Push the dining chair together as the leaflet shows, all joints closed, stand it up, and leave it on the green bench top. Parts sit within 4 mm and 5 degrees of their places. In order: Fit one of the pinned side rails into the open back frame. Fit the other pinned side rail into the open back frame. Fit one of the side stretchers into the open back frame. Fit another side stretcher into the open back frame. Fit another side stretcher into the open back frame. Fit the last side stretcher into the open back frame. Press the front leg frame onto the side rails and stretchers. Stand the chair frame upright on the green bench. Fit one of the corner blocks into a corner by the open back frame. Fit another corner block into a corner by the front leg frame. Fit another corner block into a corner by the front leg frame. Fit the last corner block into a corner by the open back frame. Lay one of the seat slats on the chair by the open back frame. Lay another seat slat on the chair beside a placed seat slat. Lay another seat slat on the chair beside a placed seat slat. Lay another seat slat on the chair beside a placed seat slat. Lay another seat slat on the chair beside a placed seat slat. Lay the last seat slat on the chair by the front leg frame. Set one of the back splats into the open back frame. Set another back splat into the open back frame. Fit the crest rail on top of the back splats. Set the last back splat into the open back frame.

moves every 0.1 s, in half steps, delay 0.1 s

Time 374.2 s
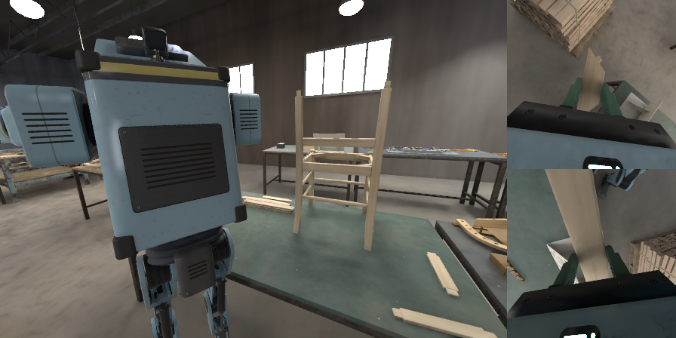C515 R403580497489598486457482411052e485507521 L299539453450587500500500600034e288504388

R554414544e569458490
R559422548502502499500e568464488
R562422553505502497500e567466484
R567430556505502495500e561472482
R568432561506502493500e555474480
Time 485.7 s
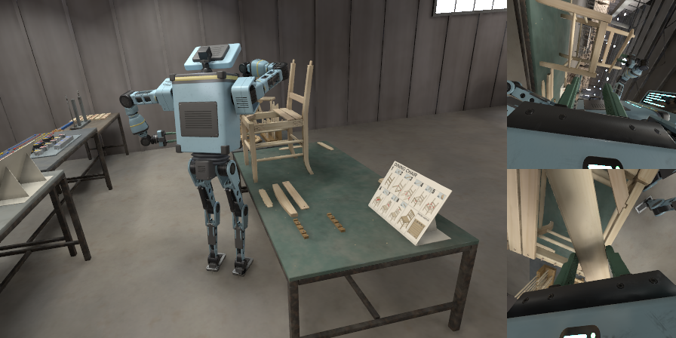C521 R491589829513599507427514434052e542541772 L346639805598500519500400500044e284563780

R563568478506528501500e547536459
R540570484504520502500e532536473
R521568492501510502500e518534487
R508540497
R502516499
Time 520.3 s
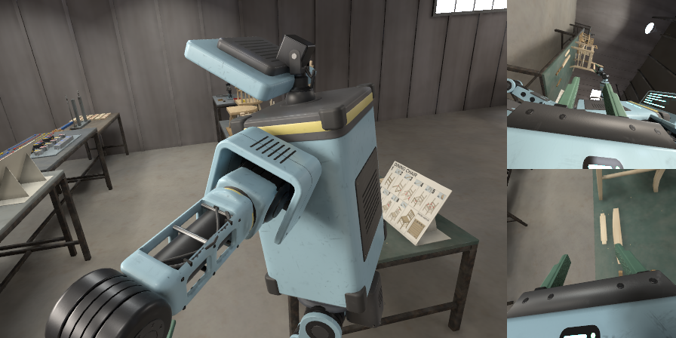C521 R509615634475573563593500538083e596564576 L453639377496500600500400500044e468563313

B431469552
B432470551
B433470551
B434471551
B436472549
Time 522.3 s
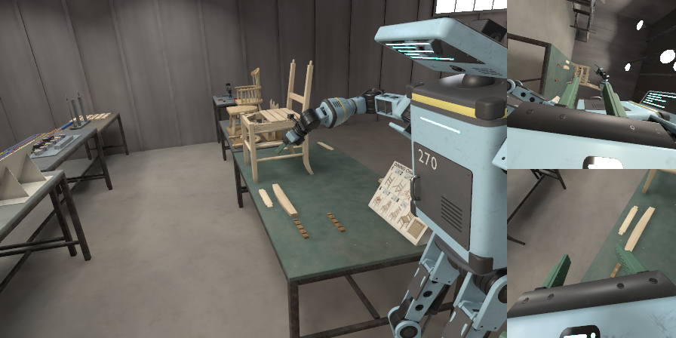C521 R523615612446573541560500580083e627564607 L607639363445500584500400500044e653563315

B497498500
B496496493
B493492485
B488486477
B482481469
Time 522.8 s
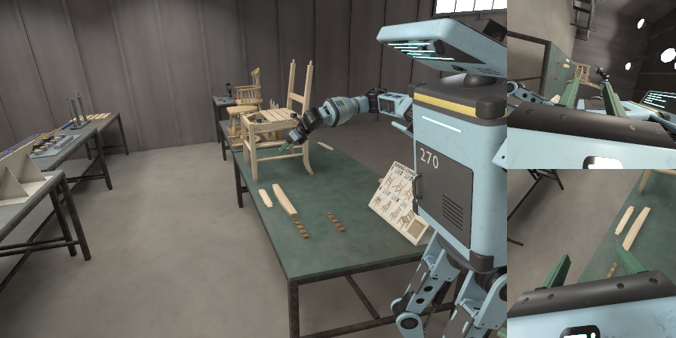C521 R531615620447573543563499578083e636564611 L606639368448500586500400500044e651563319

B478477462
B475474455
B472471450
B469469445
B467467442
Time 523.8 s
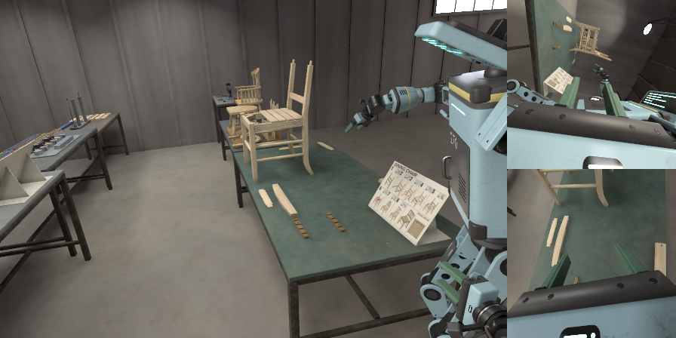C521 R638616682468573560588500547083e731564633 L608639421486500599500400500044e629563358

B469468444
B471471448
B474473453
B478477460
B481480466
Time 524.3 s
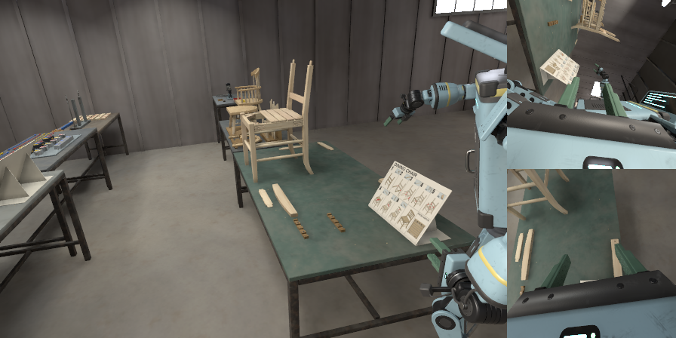C521 R694615695480573565596500529083e775564630 L616638445505500600500400500044e625563379

B485484473
B490489481
B495494490
hold
hold
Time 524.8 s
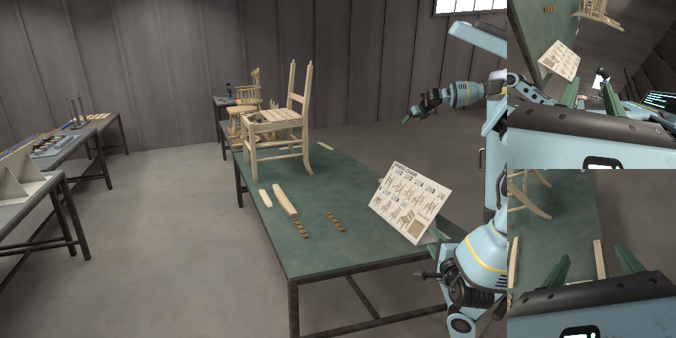C521 R713615697484573566597500523083e790564627 L619639452511500599500400500044e624563386

hold
hold
hold
R500506500 L502504499
R500520500499500498500e497510502 L502514499499500498500e490510507
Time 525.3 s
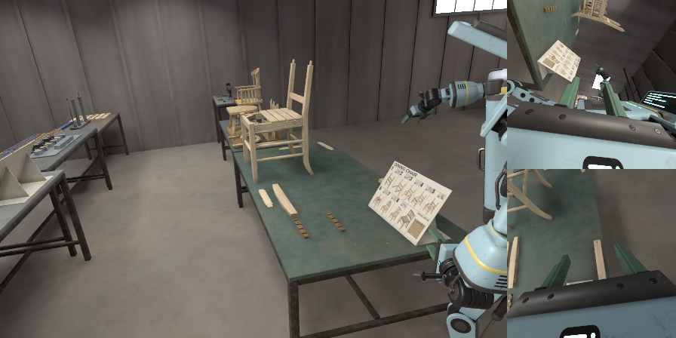C521 R713616697484573566597500523083e790564627 L619639452511500599500400500044e624564385

R500536500498500497500e495524503 L502528499498500497500e480520514
R502550499498500497500e496536505 L503542498498500497500e474532518
R500550500e498536504 L502546499e475540517
R500540500e500530503 L500540500e479536512
R500526500e501524502 L498528501e482528510
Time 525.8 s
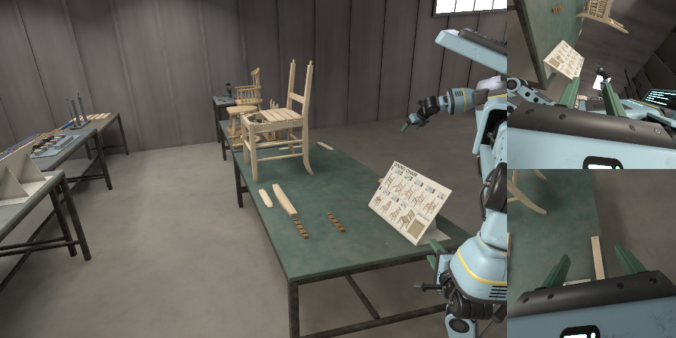C521 R713628697486574565597498523083e788571628 L620649451511502599498400502044e619572390

R500524500e503522500 L500526500e484524509
R500526500e501524502 L500528500e486528508
R500526500e500522500 L500526500e486528508
R501526502e500522500 L500528500e486530508
R500528500e500524500 L500530500e487530506
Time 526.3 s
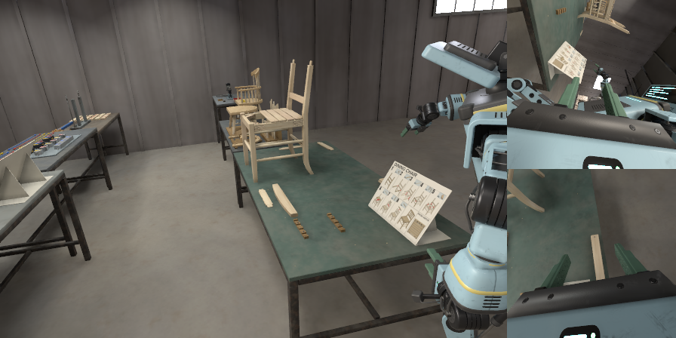C521 R713636697486574565597498523083e789578628 L620657451511502599498400502044e615580392

R500528500e500522500 L498530501e489532505
R500526500e499518498 L498526501e492528506
R500526500e497518500 L500526500501500502500e492528506
R498524501501500502500e499520498 L500528500e490530507
R500532500e499522498 L500534500e489536508
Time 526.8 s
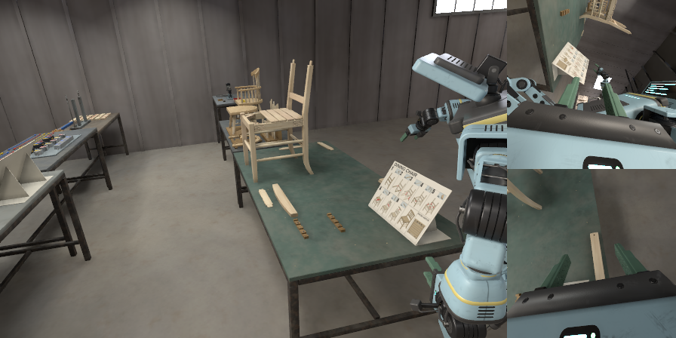C521 R713643697485574566597499523083e788583628 L620665452511501599499400501044e612587394

R500534500e497520500 L498536501e489538508
R498532501e496518501 L498534501e490536507
R498530501501500502500e494514499 L498532501501500502500e492536506
R500526500e496510498 L498530501e490532507
R500518500e494502499 L498522501e490524507
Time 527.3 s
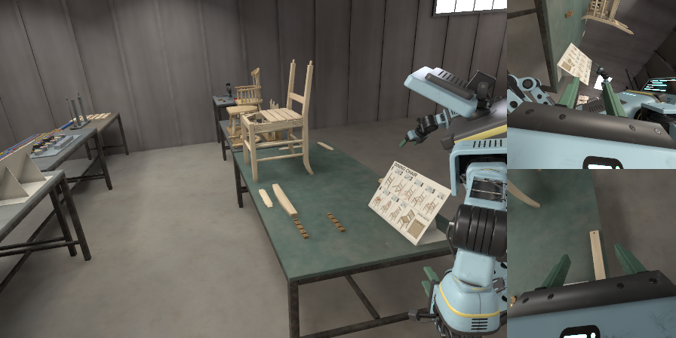C521 R713651697485573566597499523083e787588628 L619674452511501599500400501044e610597396

R498504501501500502500e494488499 Le495510503
Re497488500
hold
L500502500
hold
R502508499
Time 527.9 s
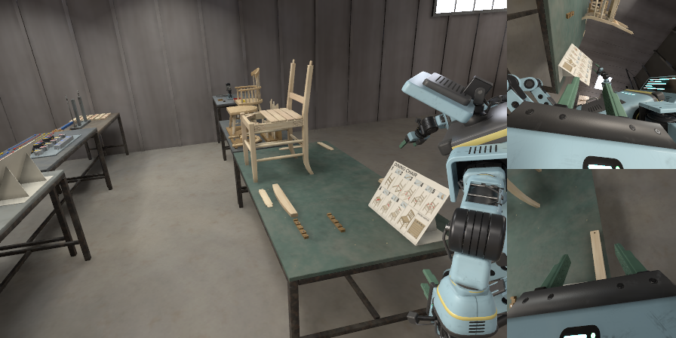C521 R712652697484573567597500523083e786586628 L619675452511501599500400501044e609598396

R506532498496500501500
R508560494494502502500
R511578488494504502500
R512586479
R509592474
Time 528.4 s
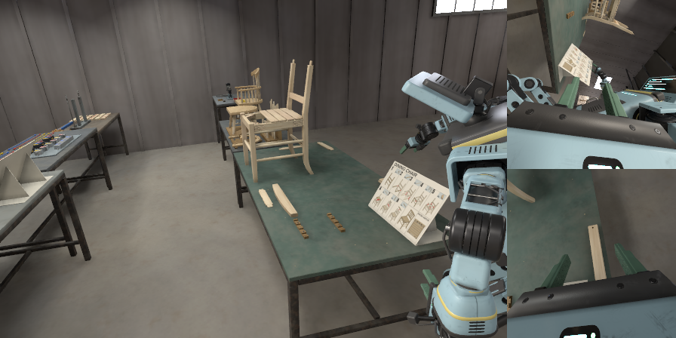C521 R714665695485575564598502521083e784589630 L619675452511501599500400501044e609598396

R506594474500502500500
R501598480502504499500
R498598487
R490596492502502499500
R487590499504502499500
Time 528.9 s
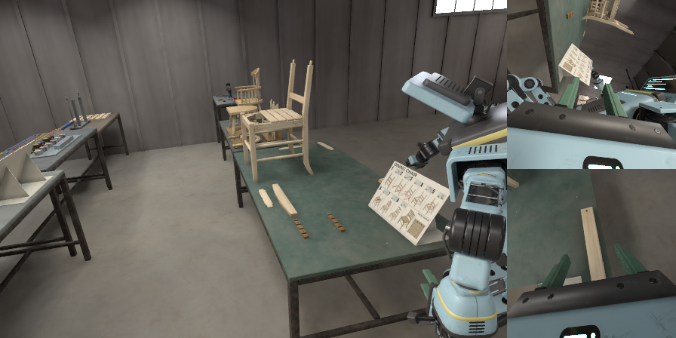C521 R715690690486575565598501520083e778602636 L619675452511501599500400501044e609598396

R485582503
R485568506502500499500
R491540504
R496514501
hold
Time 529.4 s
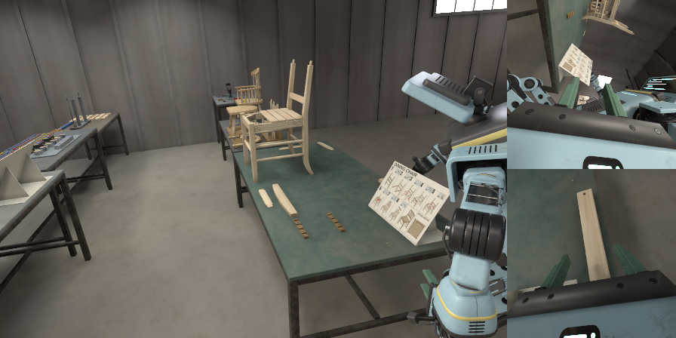C521 R712707691487573567598500519083e772613638 L619675452511501599500400501044e609598396

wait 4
R498500501
hold
hold
hold
R500518507502500499500
R500538514
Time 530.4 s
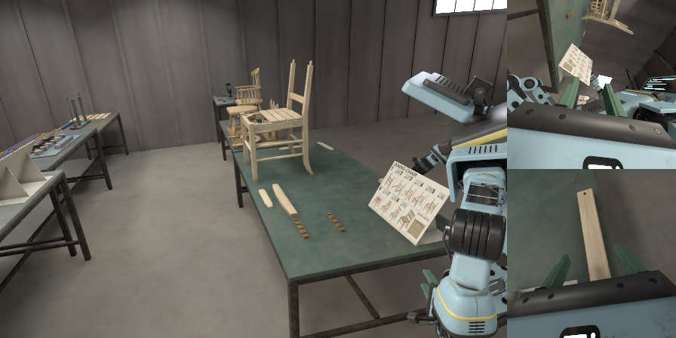C521 R711707691487573567598500519083e771614638 L619675452511501599500400501044e609598396

R500550517
R498550518
R497548517
R496542515500502500500
R496534512
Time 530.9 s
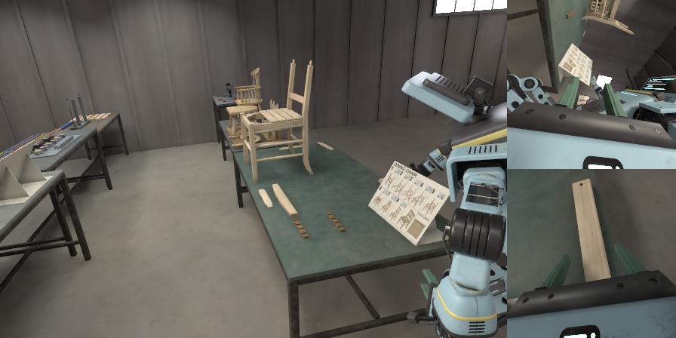C521 R711720696487573567598499519083e766624638 L619675452511501599500400501044e609598396

R500526510e482516503
R502514506
hold
R500500500
R500500500500500500460
R500500500500500500460
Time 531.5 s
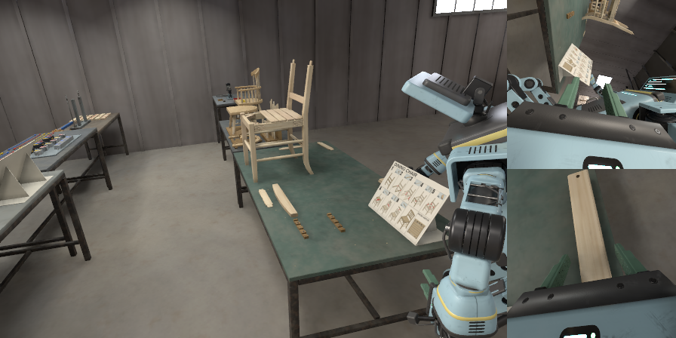C521 R711725698488573567598499518083e763626639 L619675452511501599500400501044e609598396

R500500500500500500460
R500500500500500500460
R500500500500500500460
R500500500500500500490
R500500500500500500490
R500500500500500500490
hold
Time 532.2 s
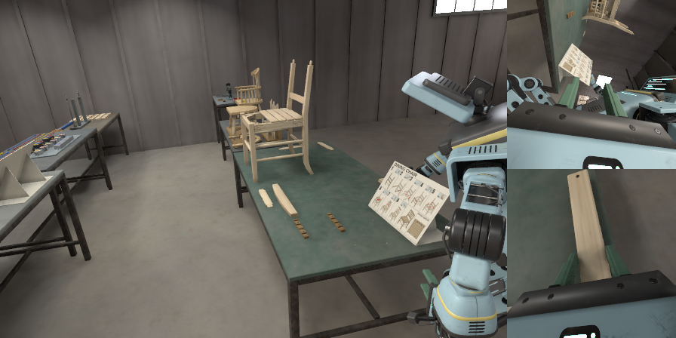C521 R711725698488573567598499518051e763626639 L619675452511501599500400501044e609598396

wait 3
R500480500 L487520519497498495526
R500460500 L473542541490496490500
R500444503 L461552556488492486500
R500440500 L455552561486492483500
R500438500 L449550567485490481500
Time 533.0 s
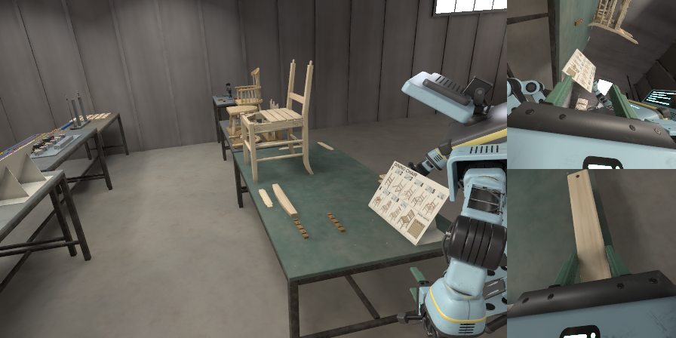C521 R711714698488573567598499518051e767619639 L612685463507508599490401508070e610605396

R500446500 L445548571483488480500
R500468500 L442544575485486479500
L439538577485484479500
L434532580486484476500
L434526580487484475500
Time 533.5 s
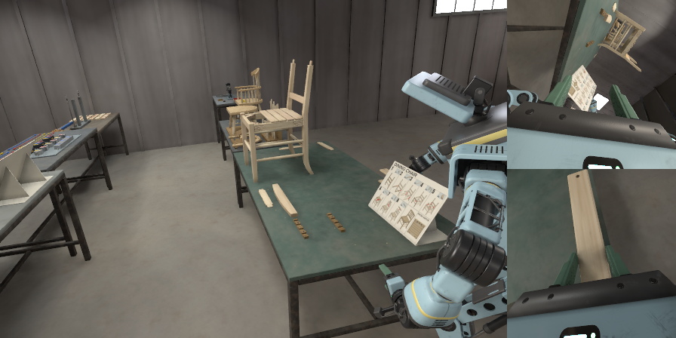C521 R711707698488573567598499518051e770615639 L596696483498520598468407519070e610616398

L433520581489482474500
L432512584489480474500
L434504583489480474500
L434498583490478472500
L435492582492478471500
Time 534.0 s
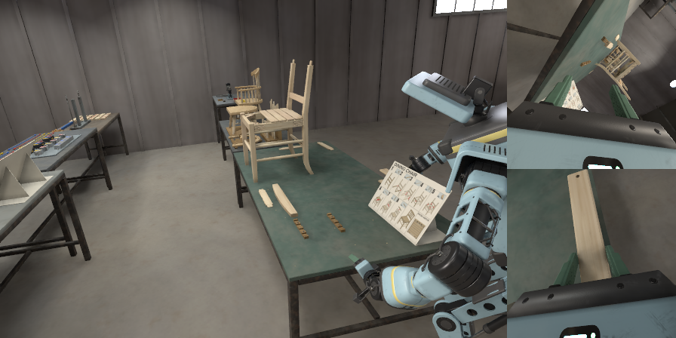C521 R711707698488573567598499518051e770615639 L578699506487531594443420519070e607627404

L438484582492478471500
L440476581492478471500
R500498500 L444470581494476470500
L449464577494476470500
L452458575495478472500
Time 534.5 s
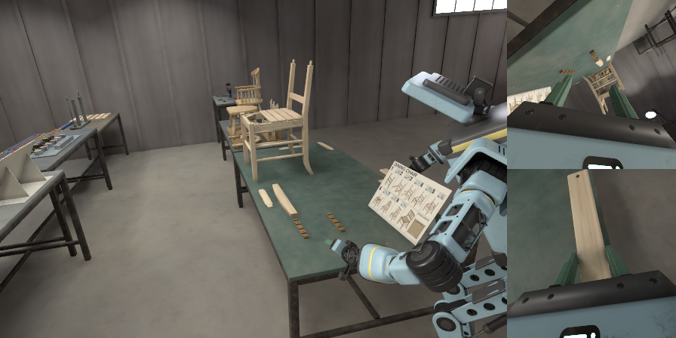C521 R711707698488573567598499518051e770615639 L562692528478542588420440509070e598632416

L456450573495478472500e467504550
L460446572497476471500e474512550
L468440569497476471500
L470434565496476473500
L475428562496476473500
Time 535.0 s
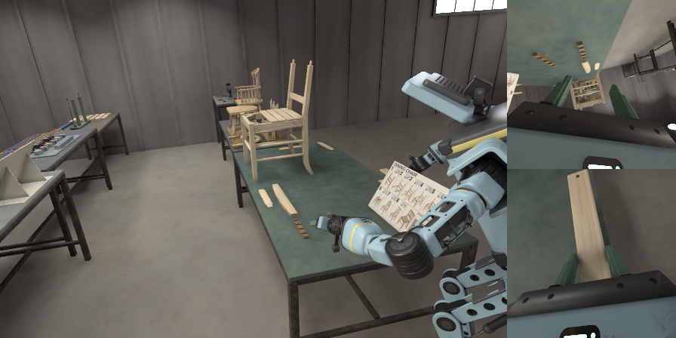C521 R711707698488573567598499518051e770615639 L552677547472552581407463492070e590634430

L480424558496474473500
L486420554496474473500
L494414551497474475500
L499412544496474476500
L505412538495474479500e474470564
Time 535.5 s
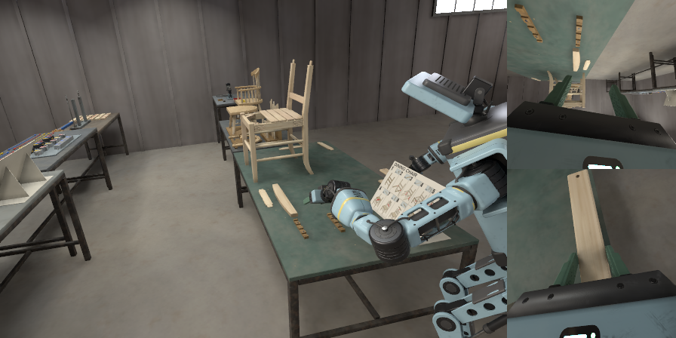C521 R711707698488573567598499518051e770615639 L550655561468561572406486470070e584632447

L507414531496474481500e476464560
L511418526496476481500
L514422520496476483500
L516434513496480488500
L512462506498488494500
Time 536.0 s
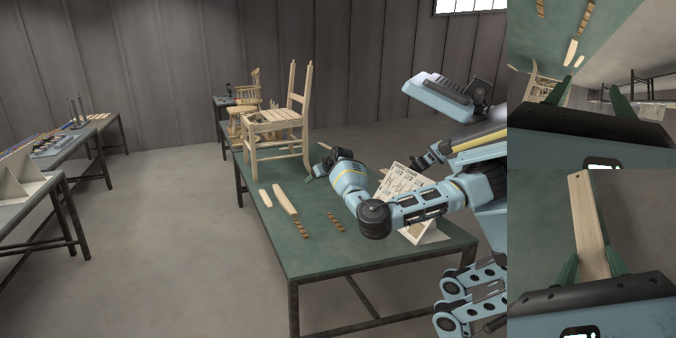C521 R711707698488573567598499518051e770615639 L553633568463569562414499450070e579623462

L504486502
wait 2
L500502500
hold
L499502498
L499502498
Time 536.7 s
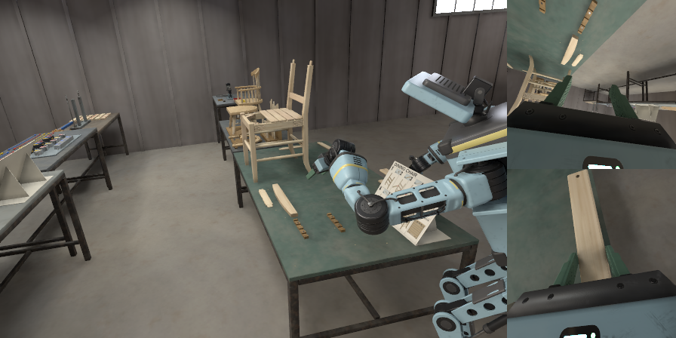C521 R711707698488573567598499518051e770615639 L553632568463570561414500448070e579623463

L500502500
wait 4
B499500500
hold
hold
hold
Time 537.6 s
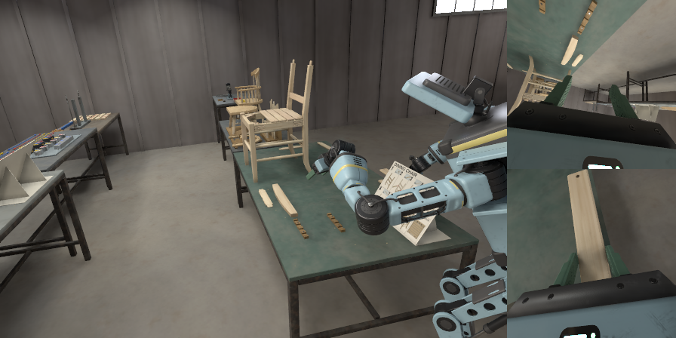C521 R711707698488573567598499518051e770615639 L554632568463570561414499448070e579623463

hold
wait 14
R500494500
R506470501498504501500
R511440505496506501500
R515420507494506502500
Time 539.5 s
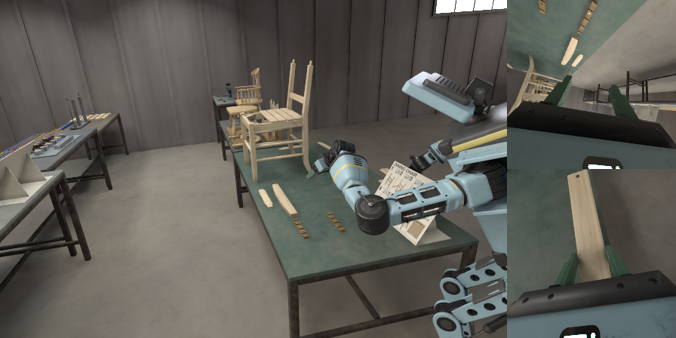C521 R712703698489574566599500517051e772611638 L554632568463570561414499448070e579623463

R515414507492506503500
R511406505492506503500
R504402502492502503500
R497398500494498502500
R489398495494496502500
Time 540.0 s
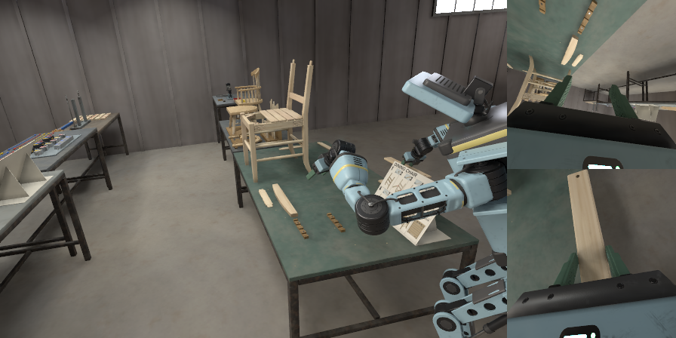C521 R714679699490578561599503513051e780597634 L554632568463570561414500448070e579623463

R479398488494494502500
R472400481494490502500
R463404472494486502500e512488489
R456408465496484501500
R450414457494480499500
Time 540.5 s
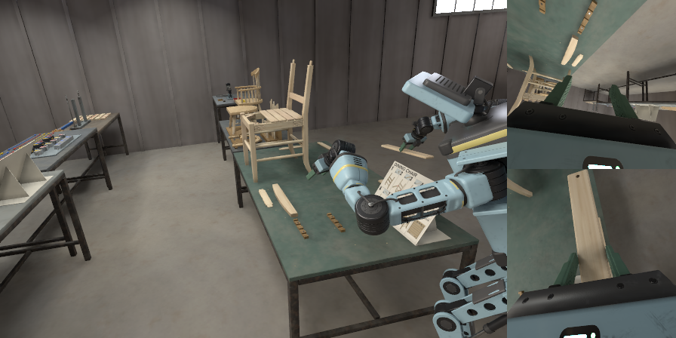C521 R707652694483582555598505521051e784591631 L554632568463570561414500448070e579623463

R446422447493478497500
R440432439493476497500
R441440434494474495500
R441450426493472493500
R439458420493470493500
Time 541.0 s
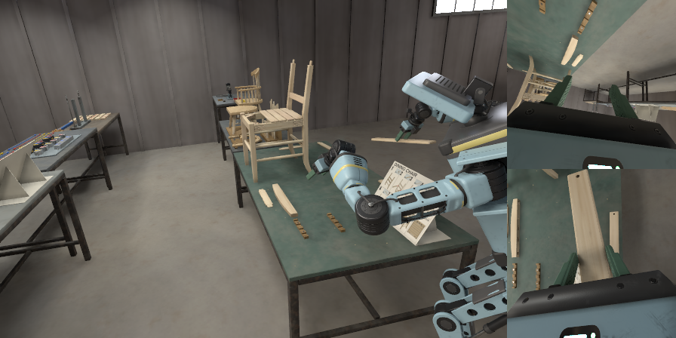C521 R692633678475586545591504542051e779595635 L554632568463570561414499448070e579623463

R442470414491470491500
R446478409493470490500
R451486405493468490500e437530529
R455492405490468490500e438526526
R463500409490470490500e437522522
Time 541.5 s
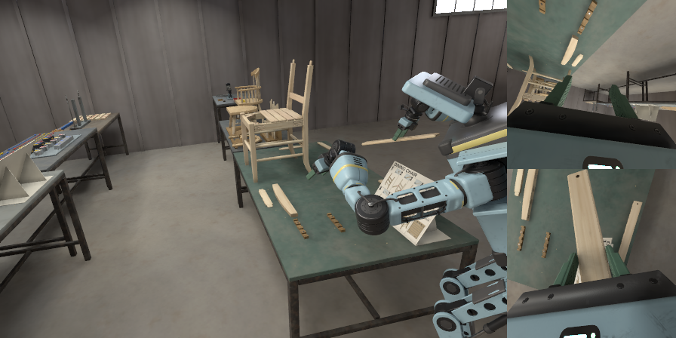C521 R677627654472591531575501566051e763604643 L554632568463570561414499448070e579623463

R470508411492472489500
R475514420492476489500
R482518432493480490500
R490512461495488493500
R497504485
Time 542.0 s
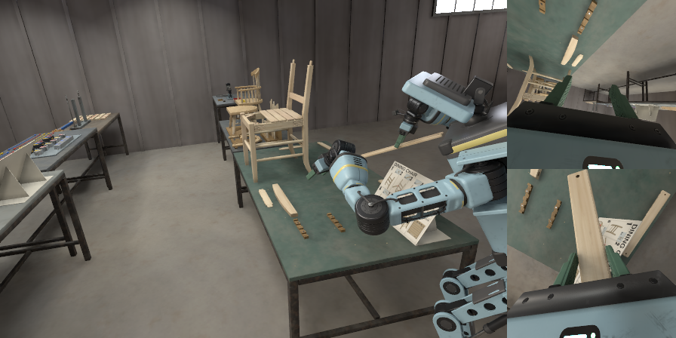C521 R670630633476595518559499581051e749610647 L553632568463570561414500448070e579623463

hold
hold
hold
hold
R500496500 L500496500
R500484500501500502500e502492499 L500484500e505500507
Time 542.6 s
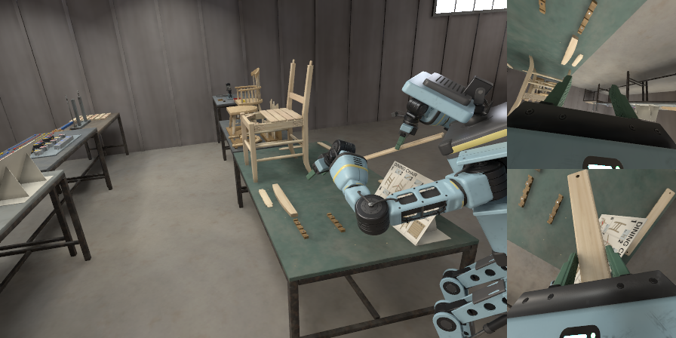C521 R670630633476596517558500581051e749610647 L554632568463570561414500448070e579623463

R500468500e500480497 L500468500501500502500e510494510
R500456500e498470497 L500454500e512480511
R500448500500500500500e495464496 L500446500e512470511
R500440500501500502500e495458496 L500440500e511462512
R500448500e499458496 L500448500501500502500e512462506
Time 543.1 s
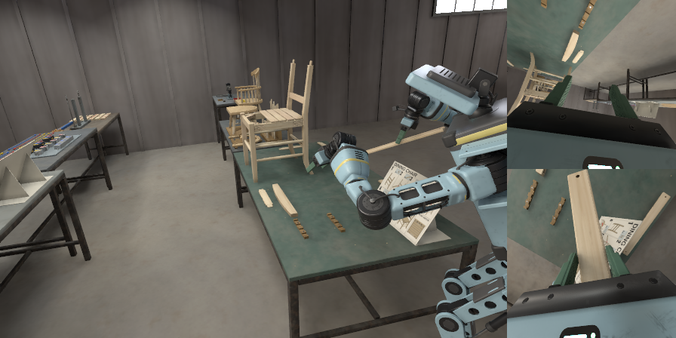C521 R670619633475595518558500581051e748601646 L554620568462569562414499448070e582616466

R500452500e501458494 L502452499e512462504
R500454500e503458493 L502454499e514460502
R502454499501500502500e506456491 L500454500e514456502
R502458499e508456490 L500456500e516456501
R500458500e508454490 L502458499e518456502
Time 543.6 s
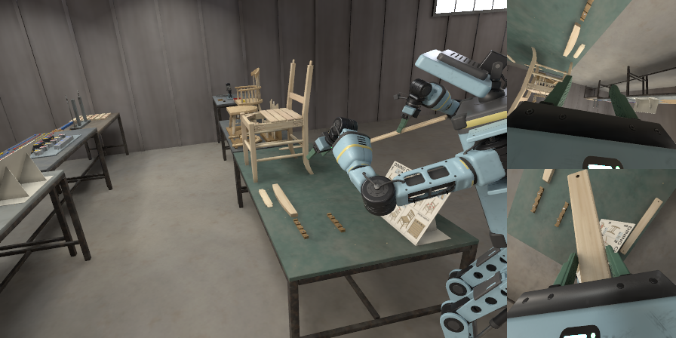C521 R670606633474595519558500581051e749590644 L554607568462568562414499448070e585605467

R500458500e506454488 L502458499e520456501
R502456499e506456488 L500460500e523456501
R502460499e505458487 L500462500e527458503
R500468500e506460484 L500472500e529462504
R498480501499500498500e509464481 L500488500499500498500e534468503
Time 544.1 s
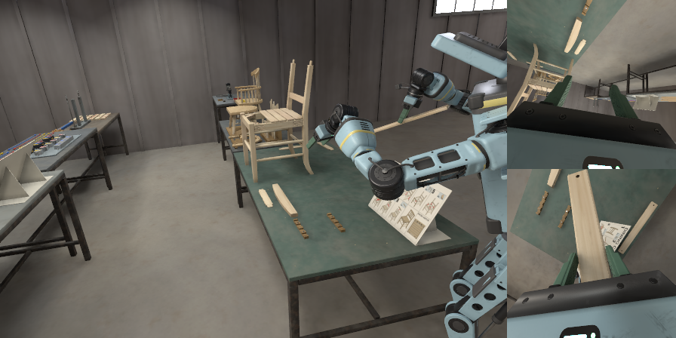C521 R671595633474595519558500581051e750578641 L554595568462568562414499448070e592593468

R498496501498500497500e504480485 L498506501498500497500e528486505
R498506501 L498516501e516502506
hold
hold
R502490499
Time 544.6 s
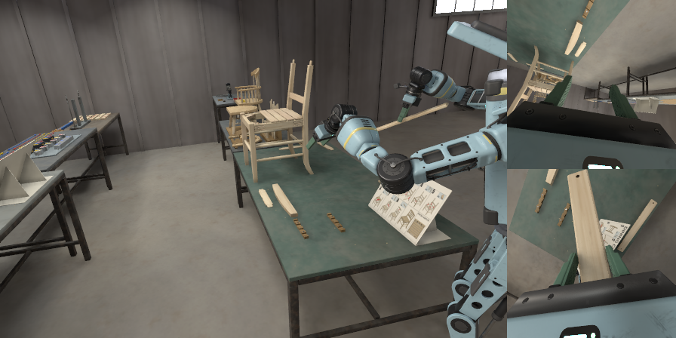C521 R670595633476596517558500581051e751576639 L554597568463570561414500449070e596592469

R502494499500500500500 L500494497
L499496498500500500500 B499500501
B498499502
B498499503
hold
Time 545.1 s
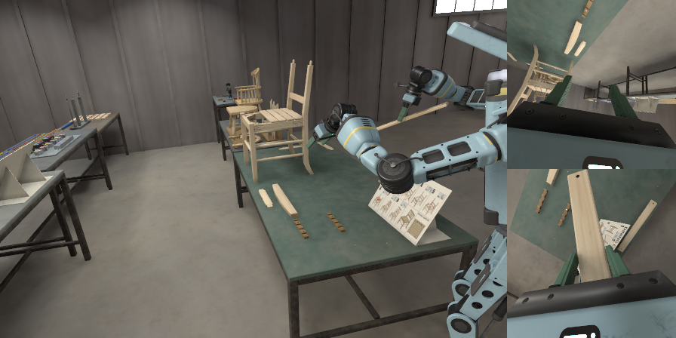C521 R670594633476596517558500582051e751576639 L554597567463570561415500448070e596592468

hold
hold
R500500500 L500500500
hold
hold
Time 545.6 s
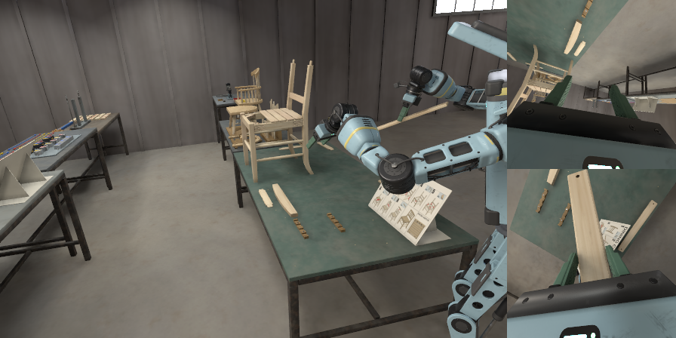C521 R670595633476596517558500582051e751576639 L554597567462570561415500448070e597592468

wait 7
L500500500
hold
hold
hold
hold
R502472503e500476503
R505442507e499452506
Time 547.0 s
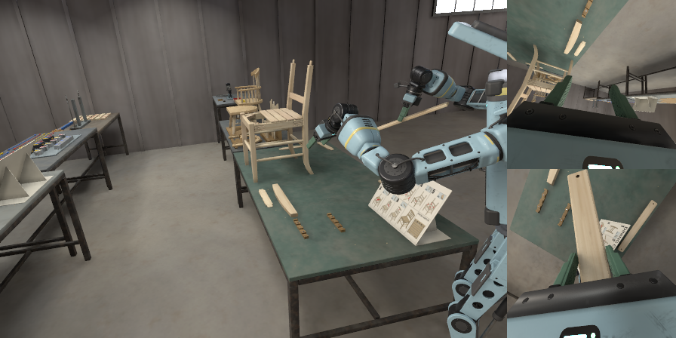C521 R670593633476596517557500582051e751574639 L554597567462570561415500448070e597592468

R507422507e497440507
R506420505e496440505
R506416508e497436502
R507410510e499430498
R507414510e498434497
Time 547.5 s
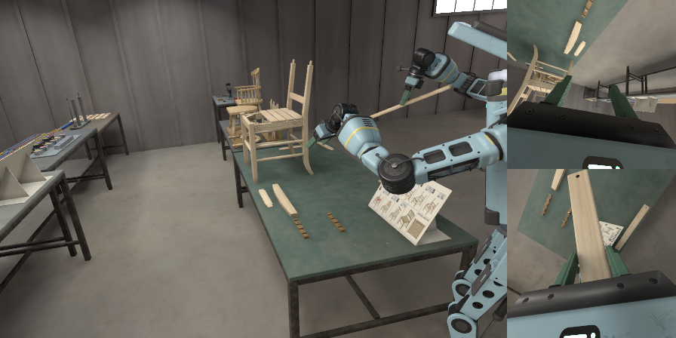C521 R672571635476596517557500582051e750557640 L554596567462570561415499448070e597592468

R506416508e494440495
R505422507e497442492
R505432507e500446490
R502460503e498468494
hold
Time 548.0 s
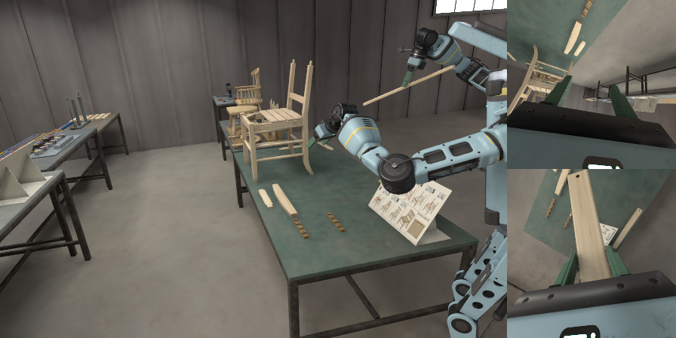C521 R673553637476596517557500582051e749543638 L554596567462570561415499448070e597592468

hold
hold
hold
hold
hold
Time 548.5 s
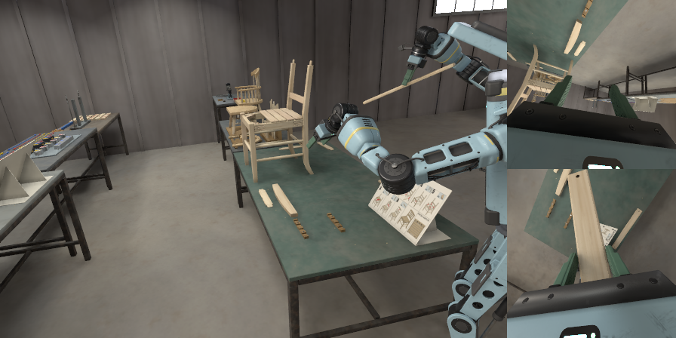C521 R673553637476596517558500582051e749544638 L554597567462570561415500448070e596592468

R502500499
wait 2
R500498500
hold
B499500501
B497499503
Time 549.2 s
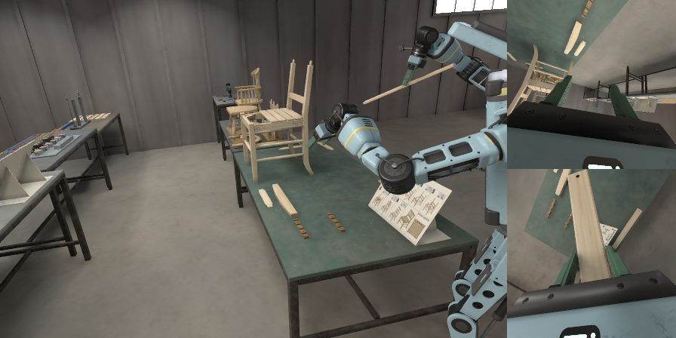C521 R673553637476596517557500582051e749544638 L554597567462570561415500448070e597592468

B496498505
hold
B501500499
hold
hold
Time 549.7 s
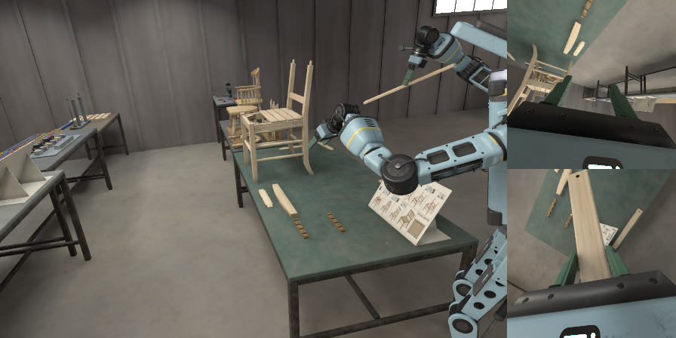C521 R673553636476596517557500582051e749544638 L554597565462570561415500447070e597592467

hold
hold
hold
hold
hold
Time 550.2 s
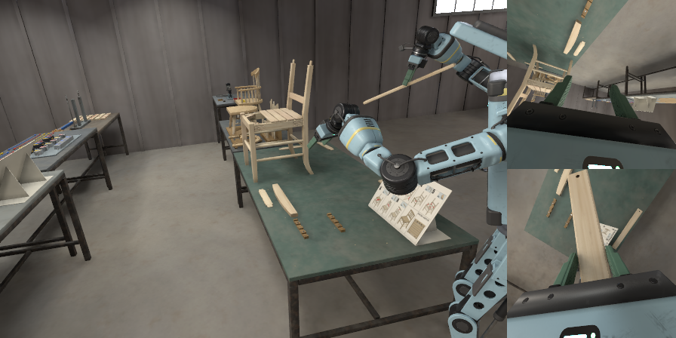C521 R673553636476596517557500582051e749544638 L554597565462570561415500447070e597592467

hold
hold
hold
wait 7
B500500499
B501500498
